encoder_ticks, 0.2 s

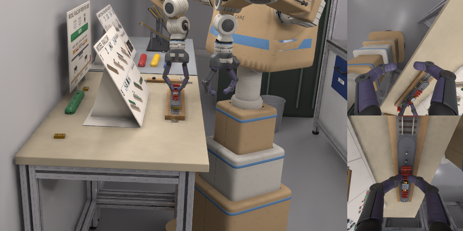R joints 100 14 -111 129 -61 -16 51, 283 -88 59, 12 21 -97, -86 51 0, 8, tips 0 -12 146, 0 13 147. L joints 110 23 -108 135 -71 5 21, 268 180 107, 0 0 -100, 100 1 0, 33, tips 0 25 130, 0 -24 131. Torso joints 529. Base. Camera 1108 1350 548, -47 -82 -34, -87 48 4
3190,2209,781,3516,1359,1870,2630,8,0,-12,146,0,13,147,3300,2308,824,3586,1241,2108,2290,33,0,25,130,0,-24,131,529,0,0,2048

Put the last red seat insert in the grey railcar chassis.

3187,2207,779,3513,1359,1867,2629,21,0,-22,146,0,21,147,3301,2308,824,3586,1241,2108,2290,33,0,25,130,0,-25,130,529,0,0,2048
